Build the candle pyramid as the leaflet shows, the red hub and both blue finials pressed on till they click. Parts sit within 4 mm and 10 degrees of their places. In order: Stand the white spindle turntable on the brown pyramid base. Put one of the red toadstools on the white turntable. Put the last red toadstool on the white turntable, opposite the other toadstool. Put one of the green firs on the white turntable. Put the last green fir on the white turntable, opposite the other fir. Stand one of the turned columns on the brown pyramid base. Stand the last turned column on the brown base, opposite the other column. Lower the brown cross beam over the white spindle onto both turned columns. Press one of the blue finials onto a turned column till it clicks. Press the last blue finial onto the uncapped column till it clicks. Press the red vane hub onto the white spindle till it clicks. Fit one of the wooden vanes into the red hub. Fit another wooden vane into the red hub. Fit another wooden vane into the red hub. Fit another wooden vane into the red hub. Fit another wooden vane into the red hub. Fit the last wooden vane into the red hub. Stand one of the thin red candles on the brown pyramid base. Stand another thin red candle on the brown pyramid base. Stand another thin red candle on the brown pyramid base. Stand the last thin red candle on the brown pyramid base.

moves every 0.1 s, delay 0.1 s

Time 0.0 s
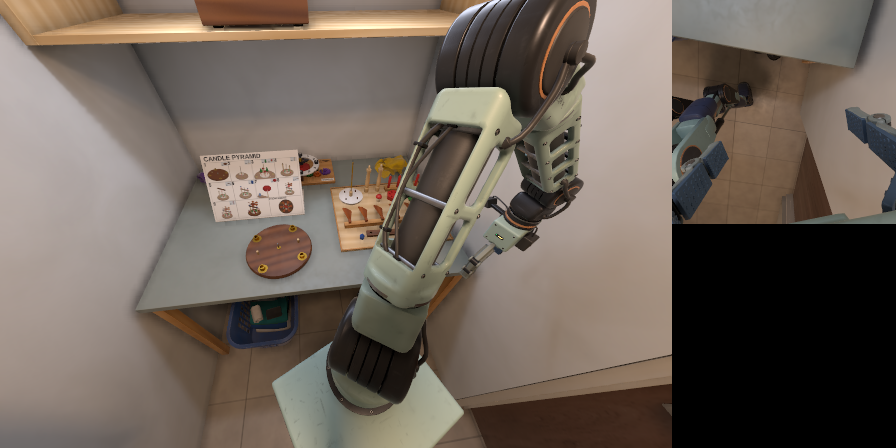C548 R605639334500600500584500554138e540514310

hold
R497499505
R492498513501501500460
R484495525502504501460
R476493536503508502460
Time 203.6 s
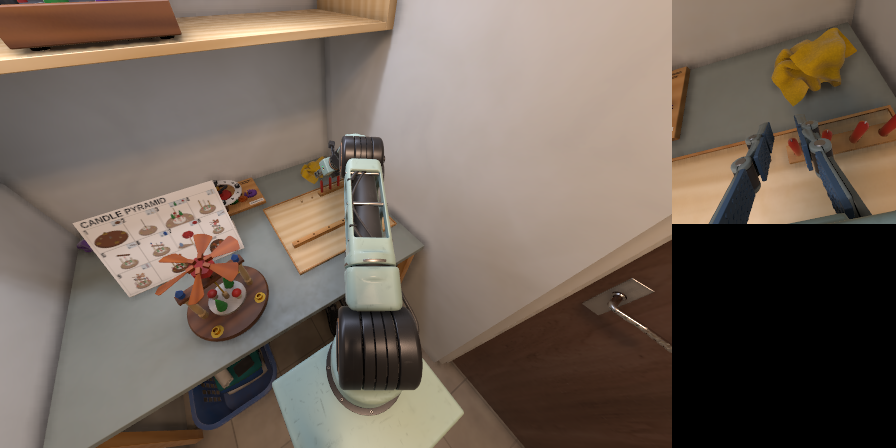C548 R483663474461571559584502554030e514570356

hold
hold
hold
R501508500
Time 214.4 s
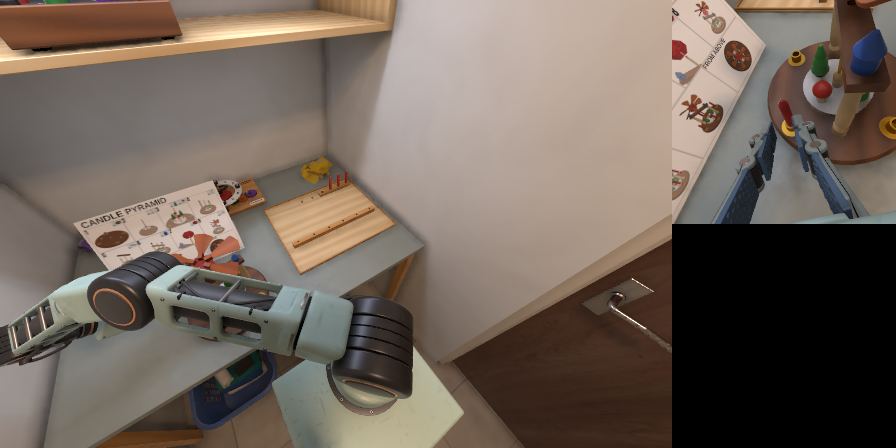C548 R371668321532571563589501454024e427582285

R495469539499496500500
R498469545500495500500
R499471546500496500500
R499472547499496501500
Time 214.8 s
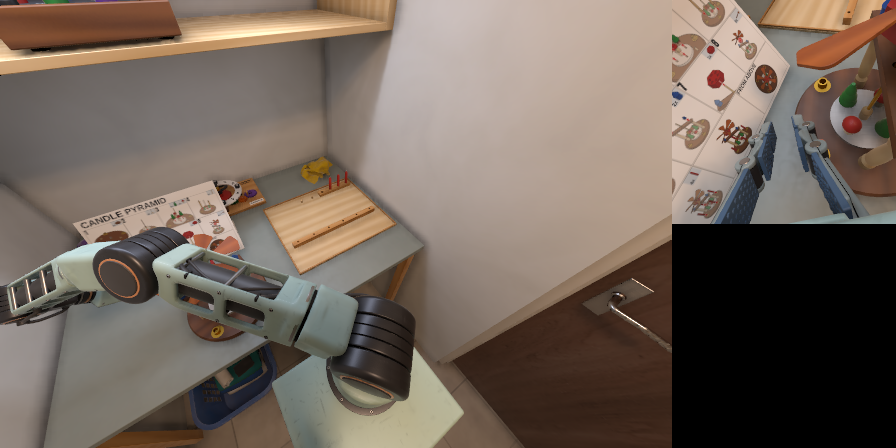C548 R368654340528571564591501459024e431573295

R500473547499495501500
R503474547500495500500
R506476548500496500500
R510479549500496500500
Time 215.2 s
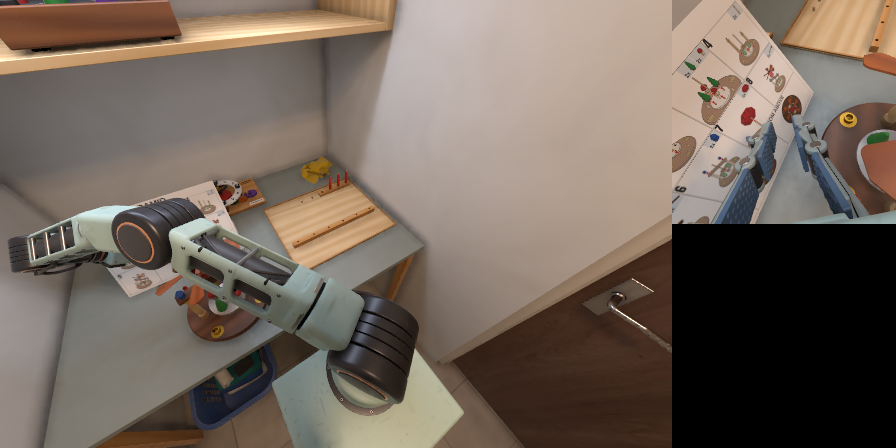C548 R370643361524572565594500465024e436566304

R514482548500496501500
R520486548500495501500
R524489548499495500500
R528493546499496500500
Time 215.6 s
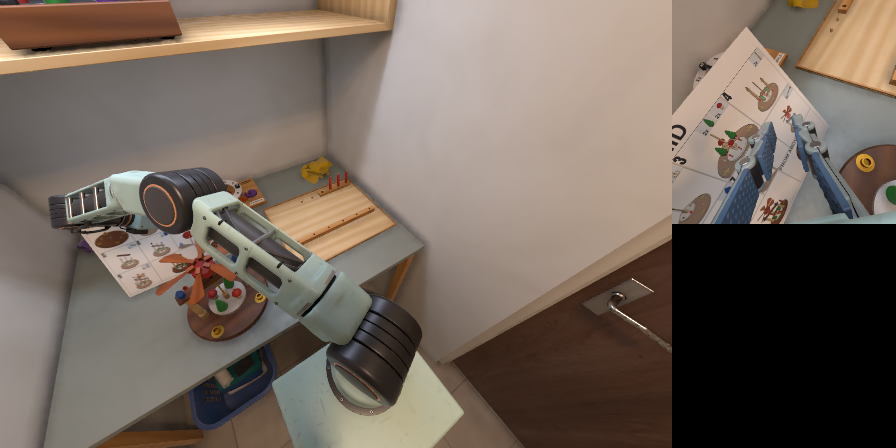C548 R376637380519573566596501471024e443560312

R530497544500496501500
R533500542500495501500e527480519
R536502540499495500500
R539505539499496500500
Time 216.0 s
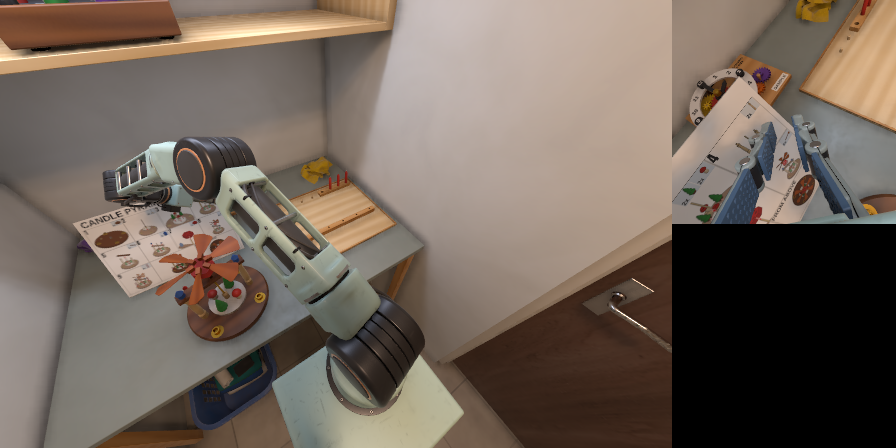C548 R390635399514573567597501478024e454552322

R540507537499496500500
R540509535499496500500
R542510534499496500500
R541511533499496501500
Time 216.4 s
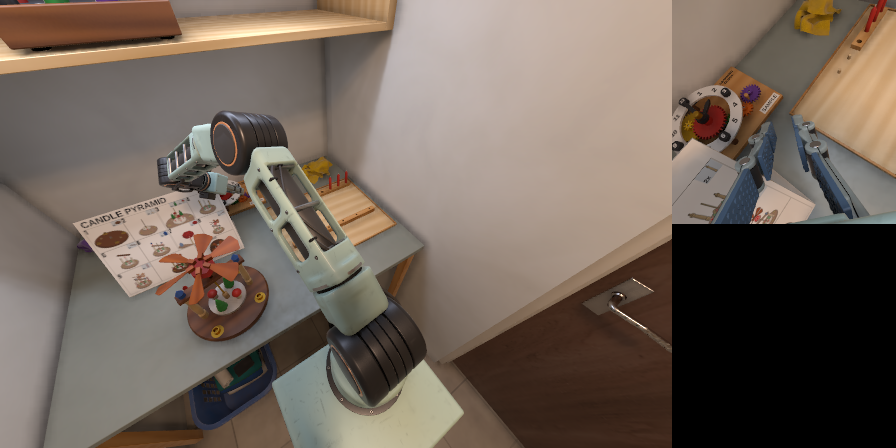C548 R409639416510574566599501485024e470546332

R542512533500496500500
R543513532500495500500
R542513532499495500500
R542511532499496500500
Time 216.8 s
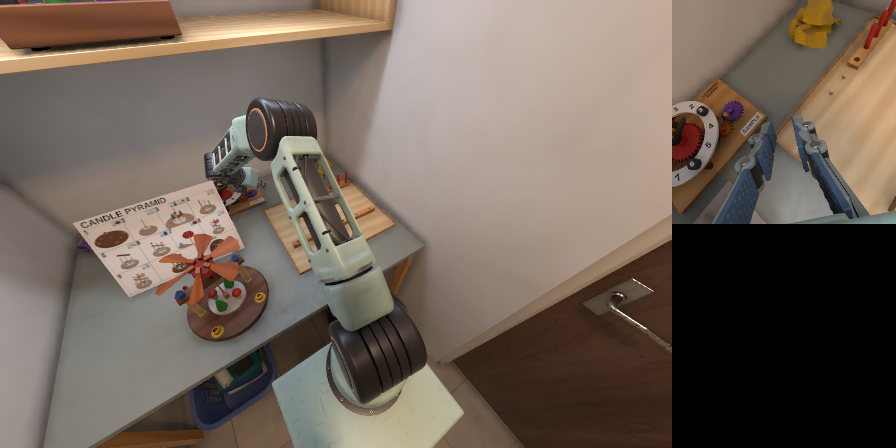C548 R427645430505575566600501492024e481545338

R543512533499496500500
R542513532499496500500
R543512532500496500506
R543512533500495501500
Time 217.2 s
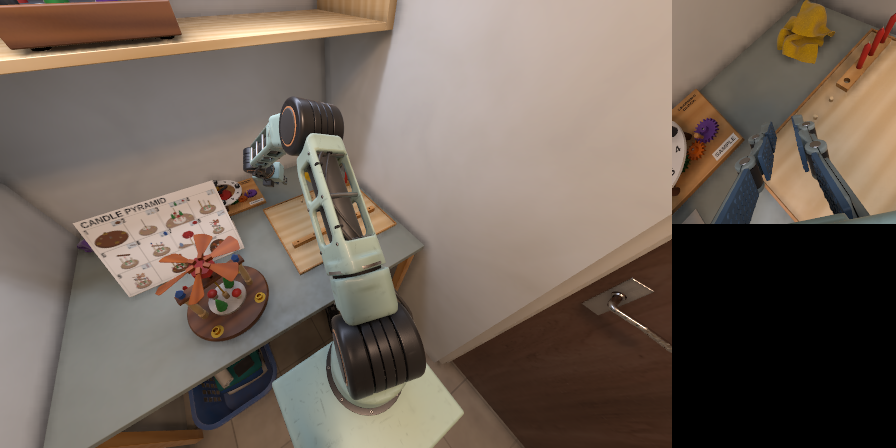C548 R443650443502576565600500497024e490547343

R543512533499495501500
R543513532499496500500
R542512533500497500500
R541512532
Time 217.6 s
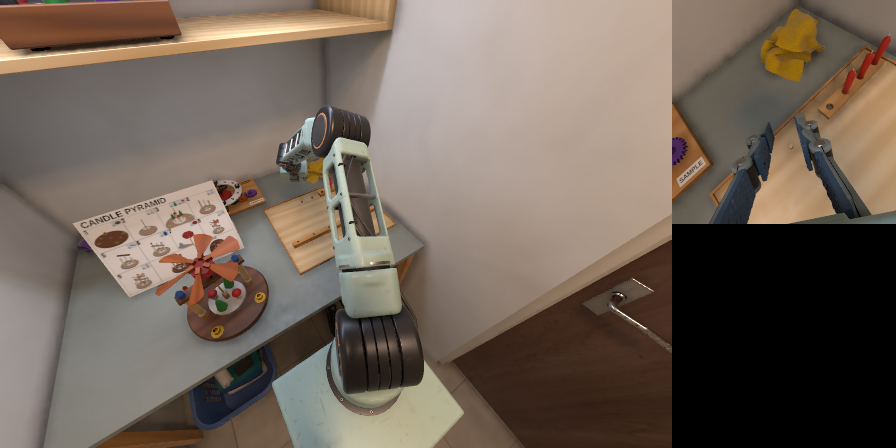C548 R462655457497577564600501503030e503553349

R541512532
R542512532
R542511532
R538511529
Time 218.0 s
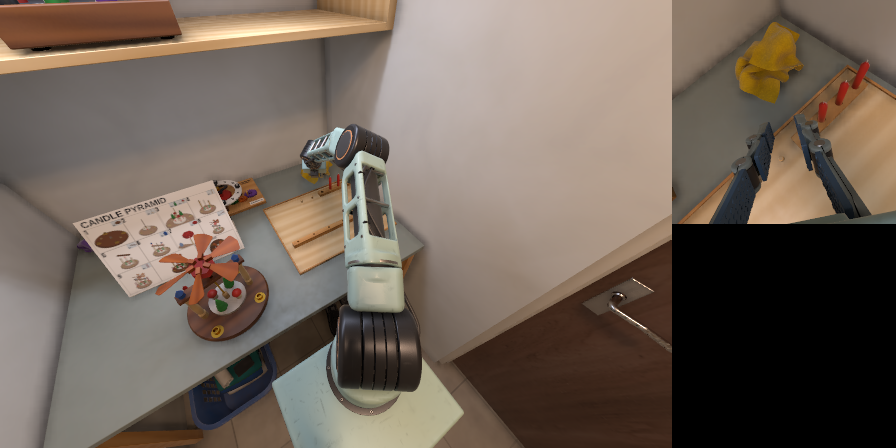C548 R480660471497577564600501504030e514564355

R531509524
R522506517
R513503510
R506501504
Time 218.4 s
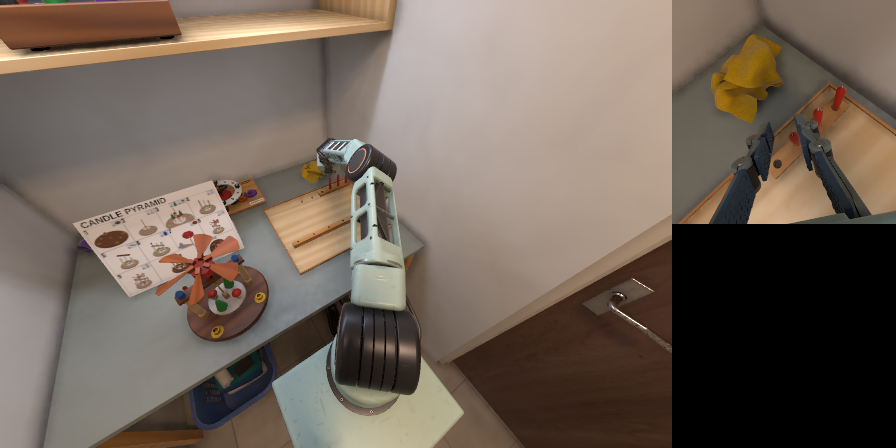C548 R493664480497577564600501504030e521579358

hold
R499500500500499500500
hold
R500501500
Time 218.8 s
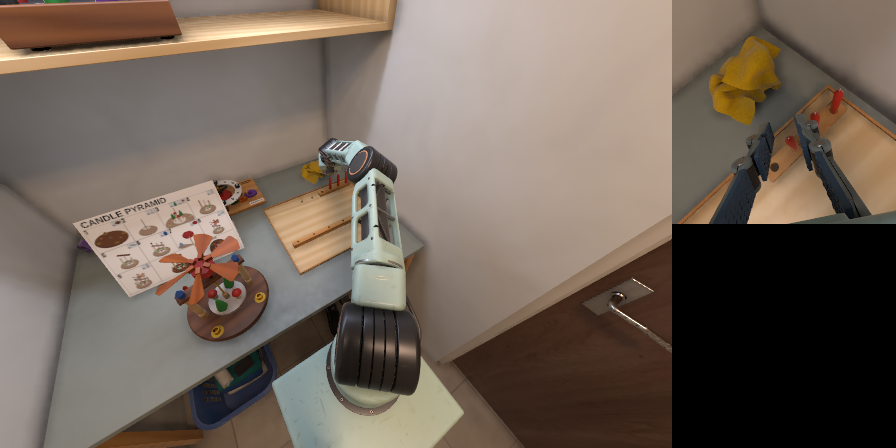C548 R493664481496576564600501504030e522579358

R500503500
R500510500
R500519500
R500527500
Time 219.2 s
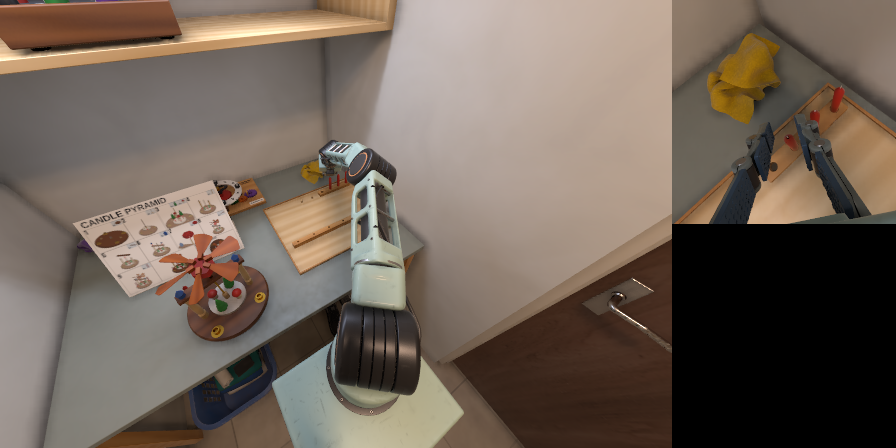C548 R493668481496577564600501505030e521582358

R500529500500501500494
R500522500
R500513500
R500506500
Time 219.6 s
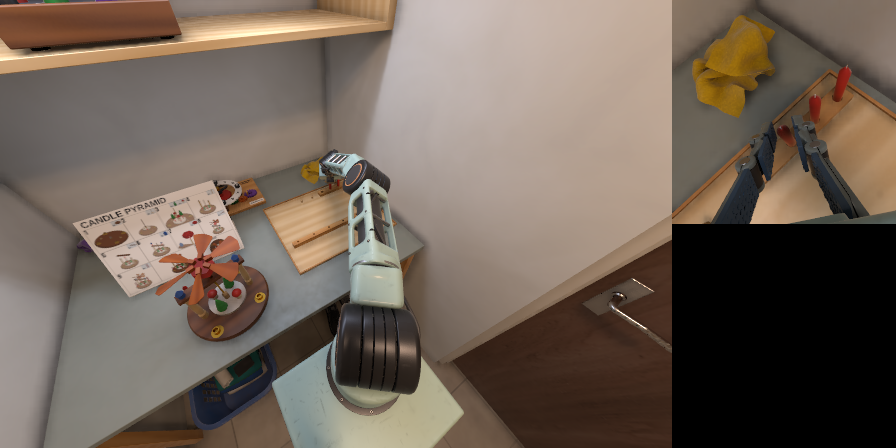C548 R493677481497577564600501504024e520588359

hold
hold
R500499500500500500485
hold
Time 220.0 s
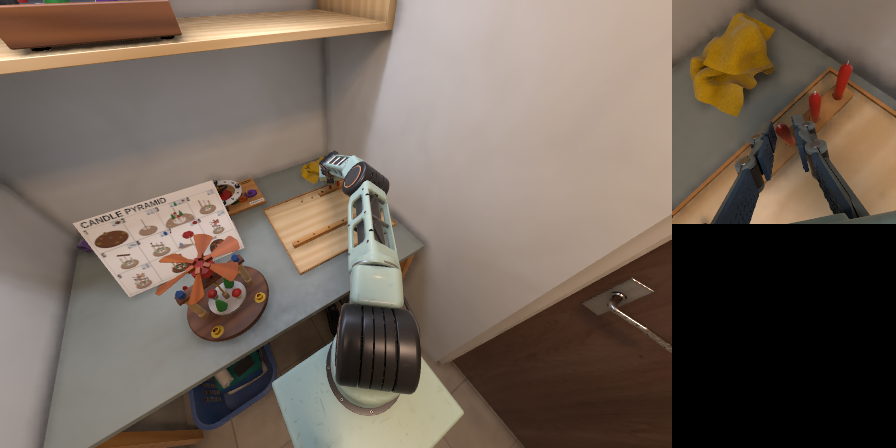C548 R493678481497577564600501504024e519590359

hold
hold
hold
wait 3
R500494500
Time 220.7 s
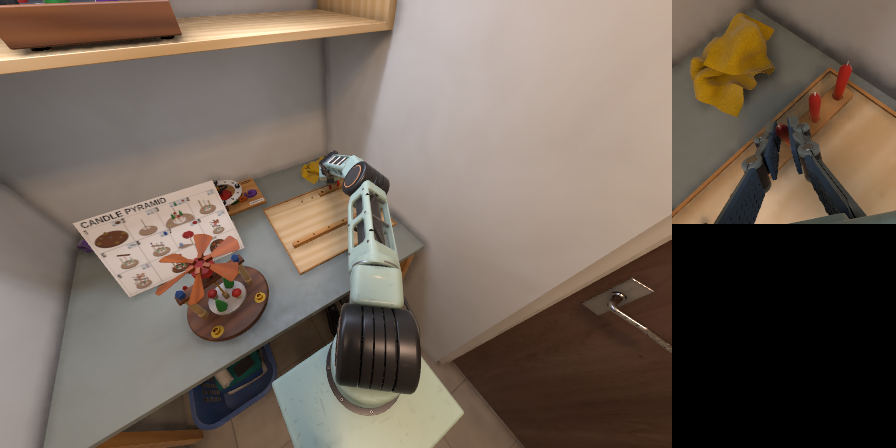C548 R493678481497577564600501504013e519589359

R500487499
R499481498
R496481494
R487485483e497465496
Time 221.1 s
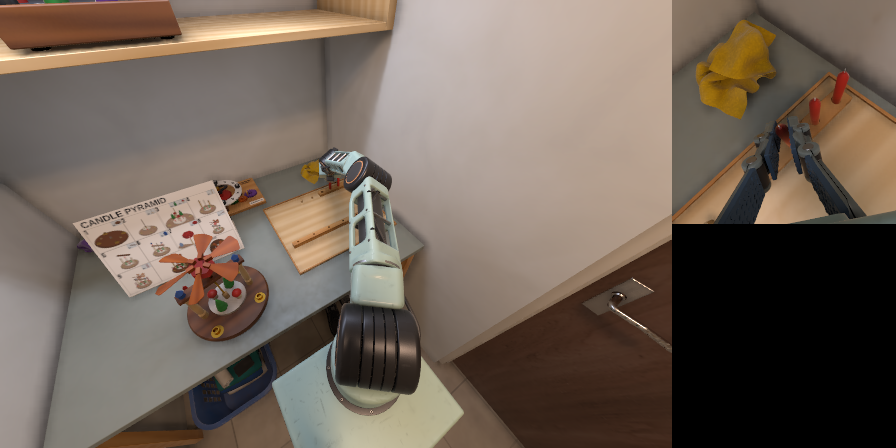C548 R492672480497576564600501504013e520583358

R479492471500499500500e489457495
R474497465500494499500
R472499463499488499500
R474500464499484500500
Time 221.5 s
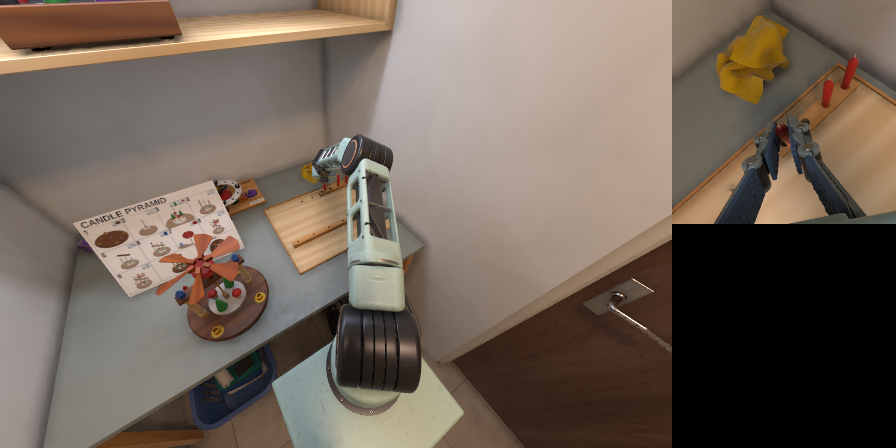C548 R485669470495576565600501508013e517569356

R474500465499482500500
R474501465499481500500
R473500466500481500500e498481493
R474501466500480500500e501485494
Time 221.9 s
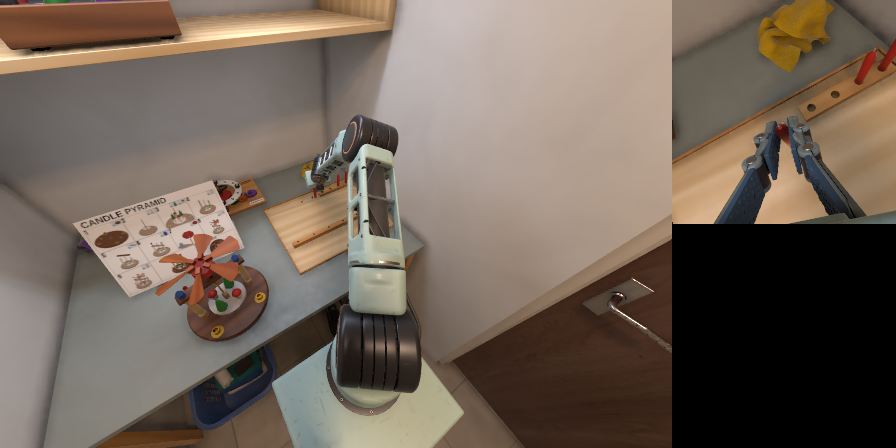C548 R474669455479577561595500532013e517558353

R474501465499480500500e511491495
R476501465499481500500e512494495
R474500464500481500500e506493496
R473501465500481500500e500493496
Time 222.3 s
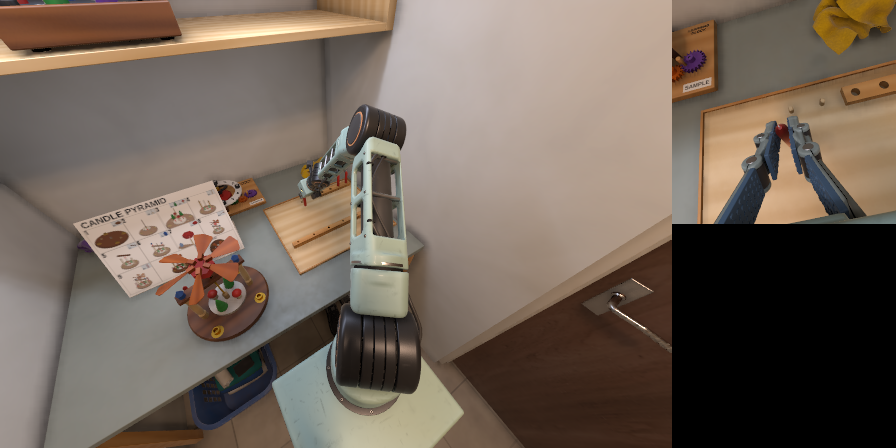C548 R461669438461577551580500561013e521552350

R475502465499481500500
R475500466499481501500
R475500465499481500500
R475500467500481500500
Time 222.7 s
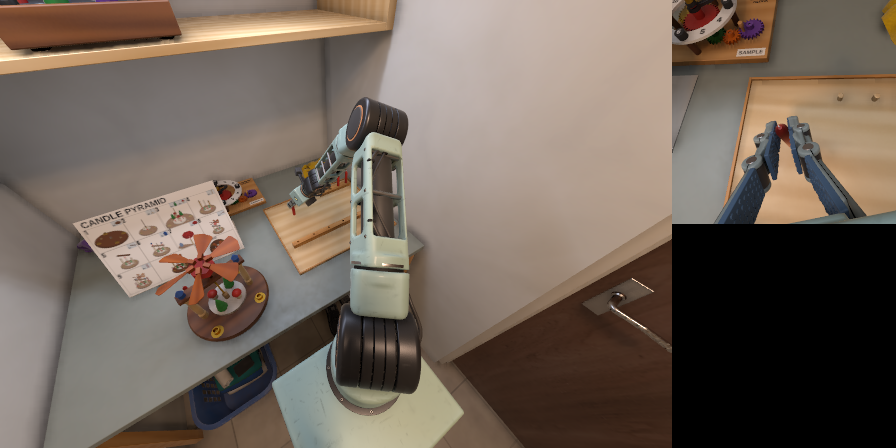C548 R451669423448577538559500580013e518548348

R475500466500481500500
R475500466500481500500
R475500466499481500500
R475500466499481500500e481497498
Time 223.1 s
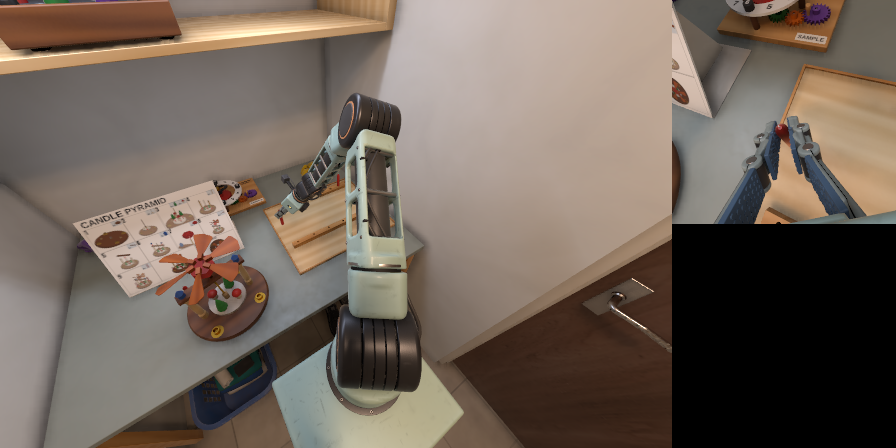C548 R441669410441577524538500593013e515547348

R475500467500482500500e481498498
R475500466500481500500
R475500467500481500500
R475500467499481500500
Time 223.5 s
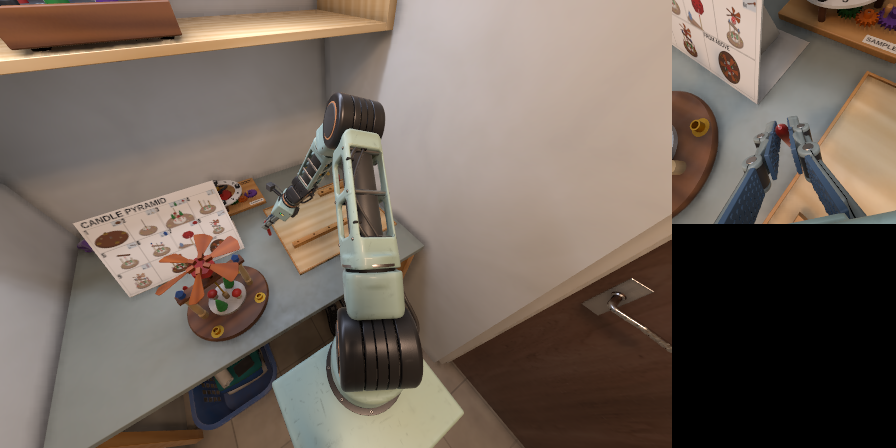C548 R431669395436577506510500599013e507546347

R475500466499481500500
R475500466500481500500
R476499467500482500500
R475500466500481500500
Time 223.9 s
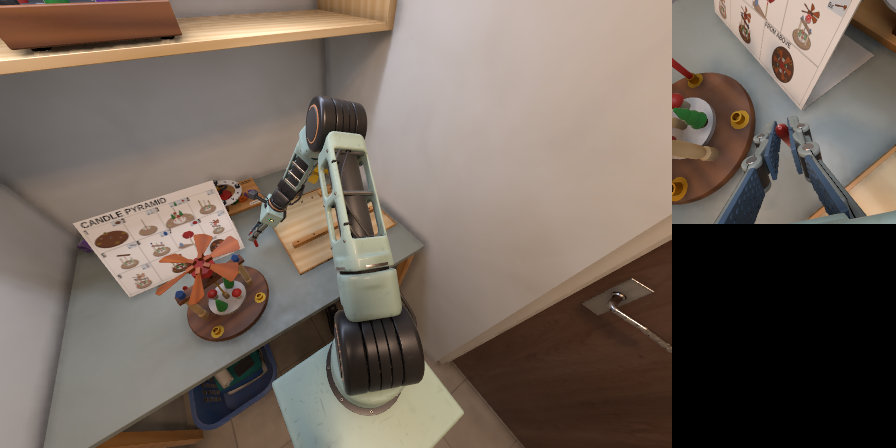C548 R420669381437577488482501598013e499547346

R476500466500482500500
R477500467499482500500
R480500471499484500500
R484499476500489501500
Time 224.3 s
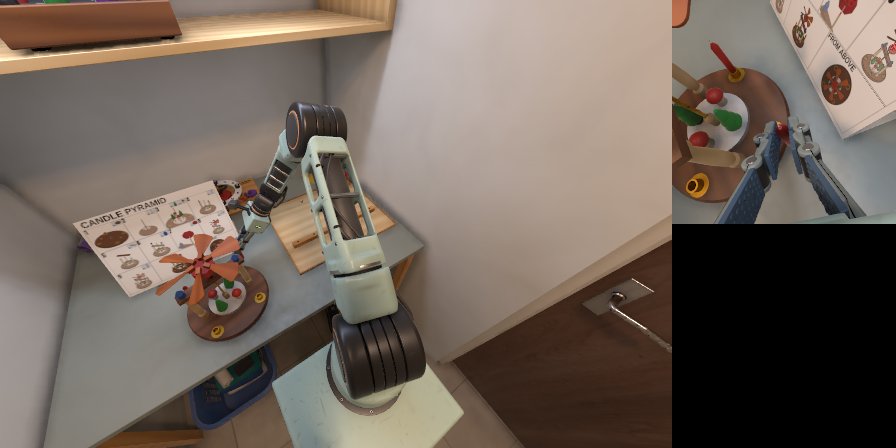C548 R410669366443577471456501590013e490549345

R491498482500495501500e491497495
R499497490500498500500e495496496
R503498499
R503499501
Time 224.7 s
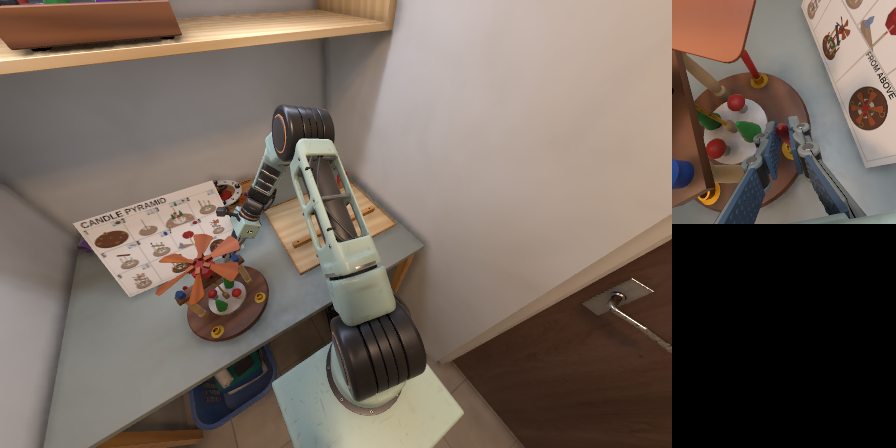C548 R406668358447577465446501584013e486549343

hold
hold
hold
hold
R500502500
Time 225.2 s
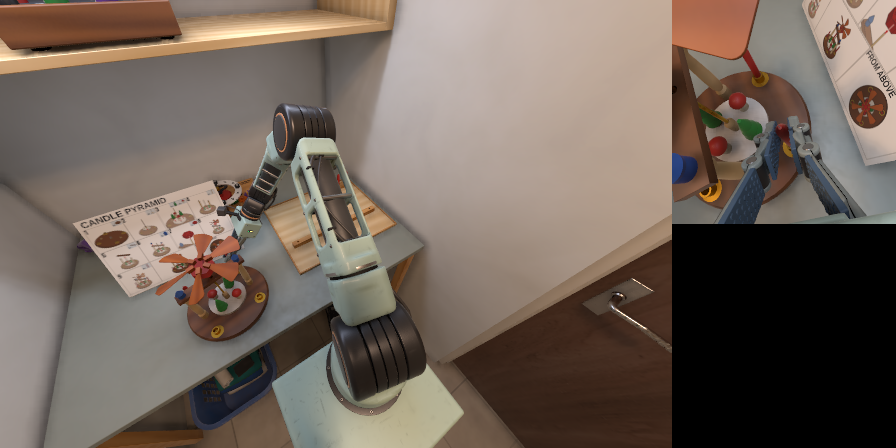C548 R406668358447577465446501584013e487548343

R500505500
R500506500
R500506500
R500505501
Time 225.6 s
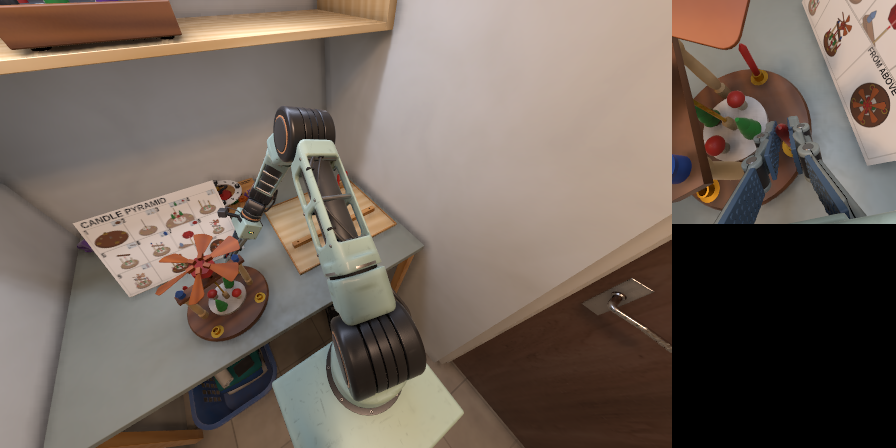C548 R406670358447577465446501584013e486550344

R500506501
R500506500
R500506500
R500506500
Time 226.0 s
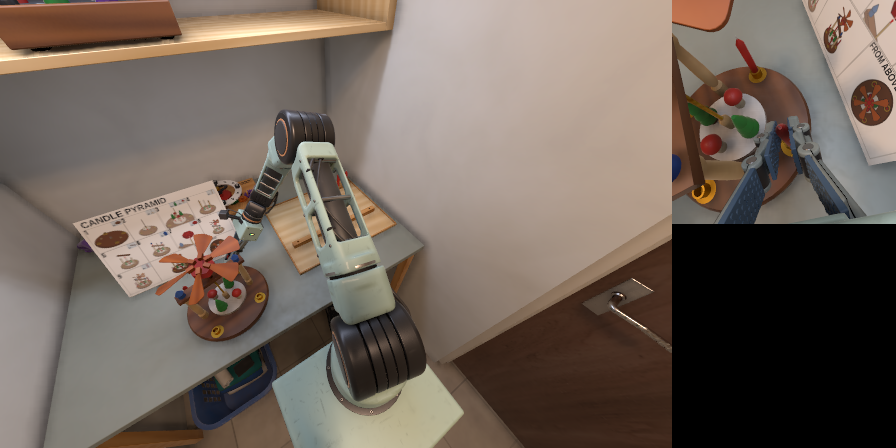C548 R406672358447577465446501584013e486552345

R500507500
R500507500
R500507500
R500506500
